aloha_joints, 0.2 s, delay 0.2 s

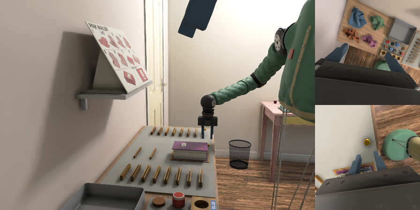R joints -9 66 -24 129 50 -82 -39, 439 -400 77, 0 0 -100, -99 10 0, 38. L joints 33 110 -29 104 105 -70 7, 586 761 604, 36 2 -93, 4 -100 0, 110. Torso joints 869. Base. Camera 599 1049 573, 9 -97 -21, -100 -9 -1
[0.571, 1.926, -0.502, 1.822, 1.835, -1.218, 0.122, 1.00, -0.152, 1.147, -0.419, 2.246, 0.875, -1.423, -0.681, 0.34, 0.869, 0.000, 0.000, 0.000]

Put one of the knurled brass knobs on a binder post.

[0.569, 1.925, -0.501, 1.820, 1.835, -1.218, 0.121, 1.00, -0.202, 1.168, -0.422, 2.190, 0.859, -1.337, -0.715, 0.34, 0.869, 0.000, 0.000, 0.000]
